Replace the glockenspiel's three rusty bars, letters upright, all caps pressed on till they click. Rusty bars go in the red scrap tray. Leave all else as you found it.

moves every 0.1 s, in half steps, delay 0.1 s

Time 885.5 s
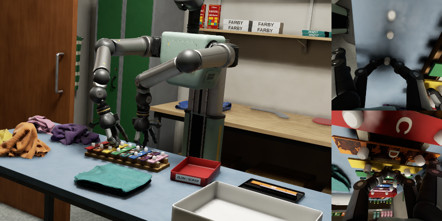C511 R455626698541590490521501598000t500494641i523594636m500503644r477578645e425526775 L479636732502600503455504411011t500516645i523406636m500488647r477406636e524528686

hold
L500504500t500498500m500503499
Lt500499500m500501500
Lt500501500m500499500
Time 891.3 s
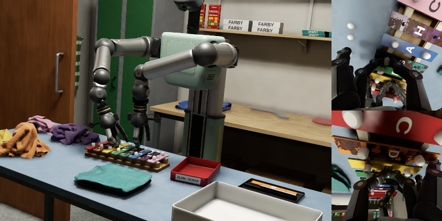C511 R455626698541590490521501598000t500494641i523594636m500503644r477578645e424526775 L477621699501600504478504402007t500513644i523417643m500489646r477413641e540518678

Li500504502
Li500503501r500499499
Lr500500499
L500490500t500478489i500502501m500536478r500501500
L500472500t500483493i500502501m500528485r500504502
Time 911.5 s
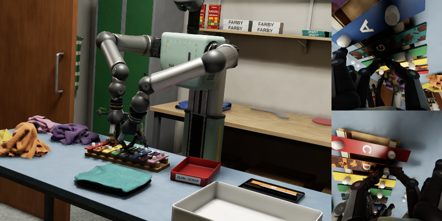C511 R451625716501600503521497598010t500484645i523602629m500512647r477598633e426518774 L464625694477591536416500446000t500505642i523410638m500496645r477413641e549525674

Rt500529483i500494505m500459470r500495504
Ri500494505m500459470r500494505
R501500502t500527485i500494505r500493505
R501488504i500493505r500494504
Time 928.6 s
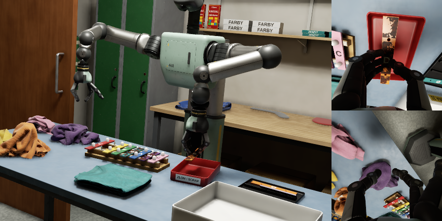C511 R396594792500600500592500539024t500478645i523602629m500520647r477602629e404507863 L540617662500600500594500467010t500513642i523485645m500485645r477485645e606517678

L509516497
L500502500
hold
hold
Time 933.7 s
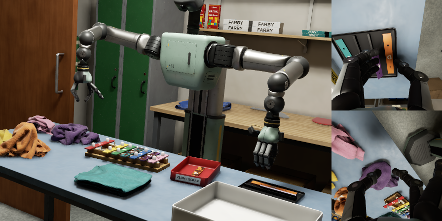C511 R396594792500600500592500539024t500478645i523602629m500520647r477602629e404507862 L608617641499600496566503575034t500527645i523475646m500475646r477475646e642526706

L518548498502484499500
L503526503
L499506504
L499498503498500501500
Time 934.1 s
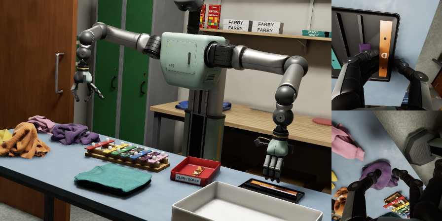C511 R396594791500600500592500539024t500478645i523602629m500520647r477602629e404507862 L614627639499600499554501584034t500527645i523475646m500475646r477475646e640526703

hold
L500498500t500498500i500501500m500501500r500501500
L499498490t500495500i500504500m500504500r500504500
L496496482
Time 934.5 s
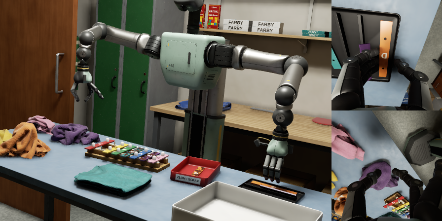C511 R396594792500600500592500539024t500478645i523602629m500520647r477602629e404507863 L614627639499600498554502584034t500526645i523475646m500475646r477475646e640526703

L498496488i500504500m500504500
Lt500496499i500501500m500501500r500501500
Lt500488496i500505499m500505499r500505499
Lt500500501i500501500m500501500r500502500
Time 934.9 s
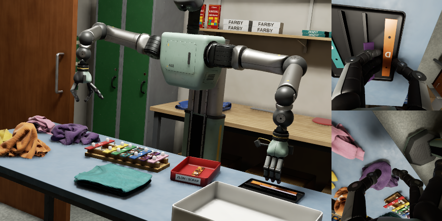C511 R396594792500600500592500539024t500478645i523602629m500520647r477602629e404507863 L614627636499600499554502584024t500521645i523479646m500479646r477478646e639526701

L501500502t500495499i500503500m500503500r500502500
L500514500t500505502i500499501m500499501r500499501
L499526503500502500500t500504501
L499530504
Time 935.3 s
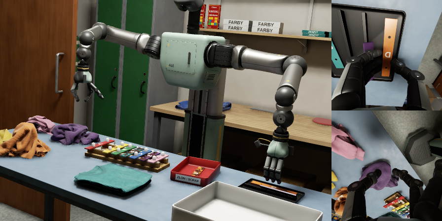C511 R396594792500600500592500539024t500478645i523602629m500520647r477602629e404507863 L614629636499600498554502584020t500518644i523481646m500481646r477480646e638526700

L501526504
L501520502
L501516502
hold
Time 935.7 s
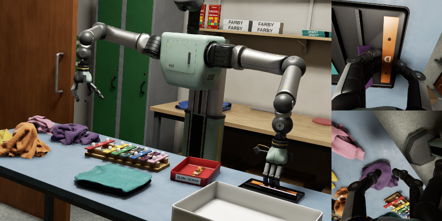C511 R396594792500600500592500539024t500478645i523602629m500520647r477602629e404507863 L614635636499600499555502584023t500521645i523480647m500480647r477480647e636526698

hold
hold
L501502502i500502500m500502500r500502500
Li500505500m500505500r500505500
hold
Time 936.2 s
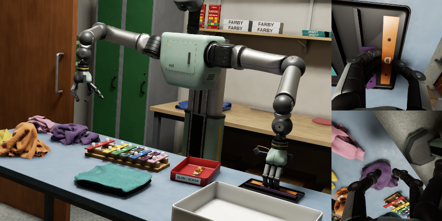C511 R396594792500600500592500539024t500478645i523602629m500520647r477602629e404507862 L614635636499600499555502584021t500520644i523481647m500481647r477481647e636526698

Li500505500m500505500r500505500
Lt500495499i500503499m500503499r500502499
Li500502499m500502499
Lt500494498
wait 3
L501500504
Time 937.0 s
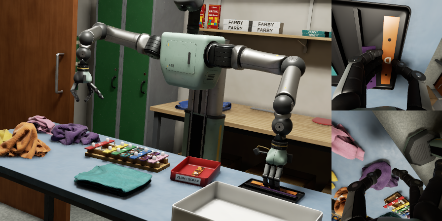C511 R396594792500600500592500539024t500478645i523602629m500520647r477602629e404507862 L614635636499600498555502584019t500519644i523483647m500483647r477483646e636526698

L501498504
L501496502
hold
Lt500498500i500502499m500502499r500502500
Li500502499m500502499
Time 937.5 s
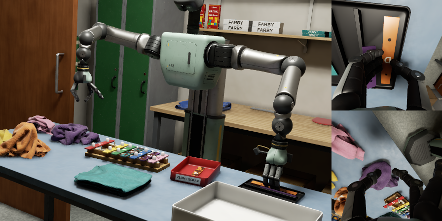C511 R396594792500600500592500539024t500478645i523602629m500520647r477602629e404507863 L614634636499600499555502584014t500516643i523484646m500484646r477484646e636526699

L501500502r500502500
L501502502i500502500m500502500
Lt500498500i500502500r500502499
L501504502m500502500
Lt500496499i500503499m500503499r500503499
hold
Lt500495498i500504499m500504499r500503499
Lt500494498
L501502504r500503499
L501494504t500493497i500504499m500504499
L501482502t500492497r500504499
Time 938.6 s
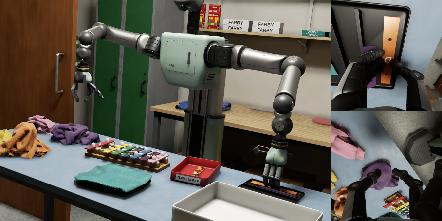C511 R396594792500600500592500539024t500478645i523602629m500520647r477602629e404507862 L613634636499600498555502584011t500515643i523487645m500487645r477487645e636526699

L500468500t500491497i500505499m500505499
L501460504t500490496i500505498m500505498r500505498
L501472504i500506498m500506498
Lt500489495r500506498
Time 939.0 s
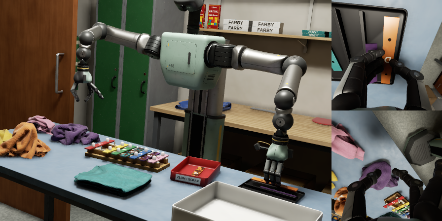C511 R396594792500600500592500539024t500478645i523602629m500520647r477602629e404507863 L614628636499600498555502584010t500515643i523487646m500487646r477487646e638526701

Lt500488495
Lt500487494i500507497m500507497r500507498
L499494503498500501500t500486494
L497470503493506498500
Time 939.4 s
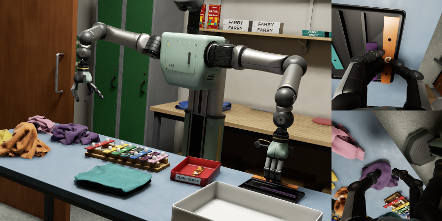C511 R396594791500600500592500539024t500478645i523602629m500520647r477602629e404507863 L614628636499600499555502584010t500515643i523487646m500487646r477487646e639526701

L492444507485516494500t500485493i500508497m500508497r500508497
L468436517485538492500e525506536
L442442528487558492500t500483492i500509497m500509497r500509497
L413464536493574492500
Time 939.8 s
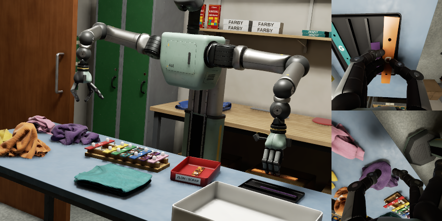C511 R396594792500600500592500539024t500478645i523602629m500520647r477602629e404507863 L609618638502599489571507571010t500515643i523487646m500487646r477487646e644526708

L396486543499582490500t500482491i500510496m500510496r500510496
L389496546503584491500
L385498547506586494500t500480490i500511495m500511495
L389498546509586495500
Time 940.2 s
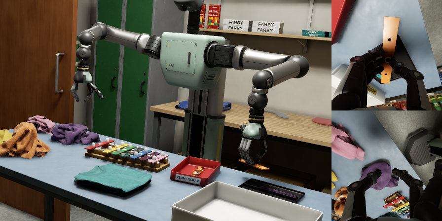C511 R396594792500600500592500539024t500478645i523602629m500520647r477602629e404507862 L587614647501599487599501516010t500515643i523487646m500487646r477487646e639525701

L391498545513584496500t500479489i500512495m500512495r500511495
L391498545516584497500
L388498544514584497500t500478488r500512495
Re499502498 L389498546508586497500t500477487i500513494m500513494e416494438
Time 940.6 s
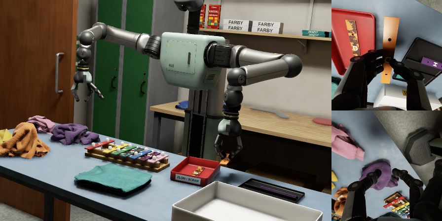C511 R396594792500600500592500539024t500478645i523602629m500520647r477602629e404507863 L562614657499600497589499454010t500515643i523487646m500487646r477487646e625524688

L387498547503586497500e409492442
Re499498498 L387496547500586500500t500475486i500514494m500514494r500513494e407488449
Re499494496 L386498549500586500500e394474454
L388498548500586500500e385466459
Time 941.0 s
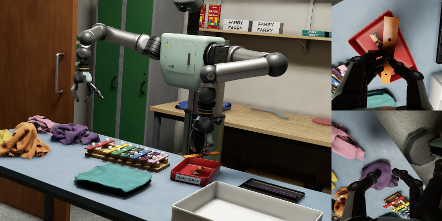C511 R395594792500600500592500539024t500478645i523602629m500520647r477602629e404507863 L538614667500600499543499410010t500515643i523487646m500487646r477487646e604521677

L391498545500586500500t500473484i500515493m500515493r500515493e382472468
L389498546502586499500
L389498546502586499500
L389498546500586500500t500472483i500516493m500516493r500516493
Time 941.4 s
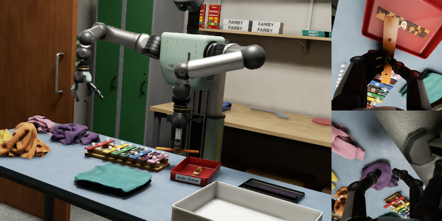C511 R395594792500600500592500539024t500478645i523602629m500520647r477602629e404507863 L516614675501600499487499401010t500515643i523487646m500487646r477487646e584517672

L386498545501588502500t500471482i500517492m500517492
L389498546501586502500e377486516
L389498546500586500500t500470481r500517492
L390496543500586500500
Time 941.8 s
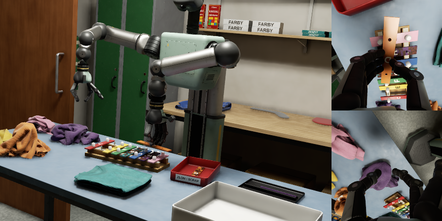C511 R395595792500600500592500539024t500478645i523602629m500520647r477602629e404508863 L488615687501600499424500435010t500515643i523487646m500487646r477487646e551514674

L388498544502586499500t500469479i500518491m500518491r500518491
L390500543502586499500
L391498545501586502500t500467479i500519491m500519491r500519491
L398496543501582502500
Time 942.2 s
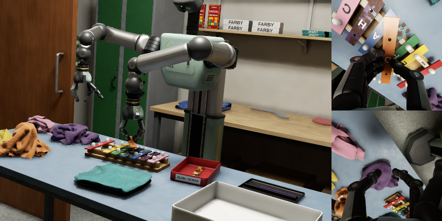C511 R395594792500600500592500539024t500478645i523602629m500520647r477602629e404508863 L463615697502600500400502494010t500515643i523487646m500487646r477487646e526513685

L409498537500574500500t500466477i500520490m500520490
L431502527501556502500
L457504517501536502500t500465476i500521490m500521490r500520490
L483504506501518502500
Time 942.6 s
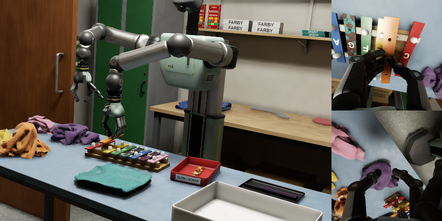C511 R395594792500600500592500539024t500478645i523602629m500520647r477602629e404508863 L446615704502600499408502539010t500515643i523487646m500487646r477487646e514512695

L498500501t500464474i500522489m500522489r500521489
hold
L504498501498500501500
L503498501
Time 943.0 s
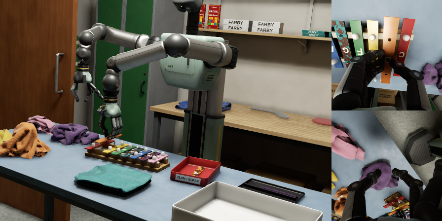C511 R395594792500600500592500539024t500478645i523602629m500520647r477602629e404508863 L444615705501600499411501546010t500515643i523487646m500487646r477487646e511513698

hold
hold
hold
L506498498
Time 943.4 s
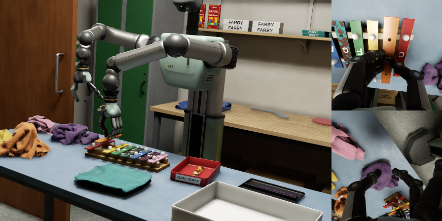C511 R395594792500600500592500539024t500478645i523602629m500520647r477602629e404508863 L444615705501600498411502546010t500515643i523487646m500487646r477487646e511513698

L508498497
hold
hold
hold
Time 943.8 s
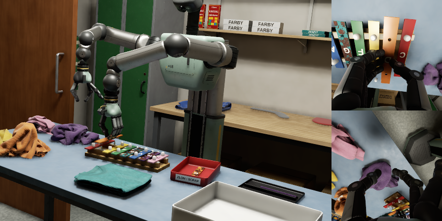C511 R395594792500600500592500539024t500478645i523602629m500520647r477602629e404508863 L444615704501600499411502546010t500514643i523487646m500487646r477487646e512512697

L501512504
L499524504502500499500
L501526502
L502522499
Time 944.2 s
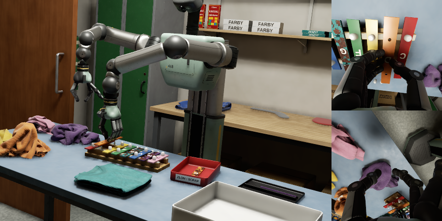C511 R395594792500600500592500539024t500478645i523602629m500520647r477602629e404508863 L444619705502600499411502546010t500515643i523487646m500487646r477487646e511514698

L503518501
L503516501
L504514501
L504514501
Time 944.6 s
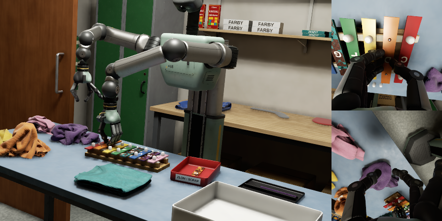C511 R395594792500600500592500539024t500478645i523602629m500520647r477602629e404508863 L444624705502600499411502546010t500514643i523487646m500487646r477487646e510518698

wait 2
L503500501
hold
Lt500465475i500521489m500521489
Lt500473484i500514493m500514493r500514493
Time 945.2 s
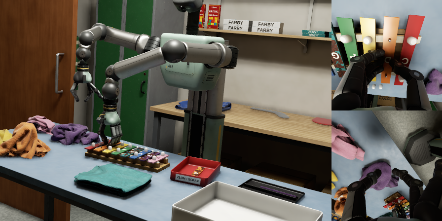C511 R395594792500600500592500539024t500478645i523602629m500520647r477602629e404508863 L444625705502600499411502546010t500514643i523486646m500486646r477486646e509519699

L503498501t500493496i500500498m500500498r500500498
L503496501t500509501i500491500m500491500r500491500
Lt500512502i500489501m500489501r500489501
Lt500515503i500490501m500490501r500490501
L504496499t500508502i500495501m500495501r500495501
hold
